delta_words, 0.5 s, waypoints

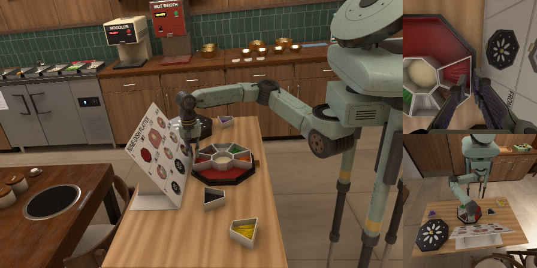R -99 657 1082, 2 100 0, -100 2 9, 14. Base. Camera 731, -5 46 89, 99 10 0

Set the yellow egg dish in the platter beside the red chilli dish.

R right 76 up 16 near 165 cw 5 open 6 B500500500
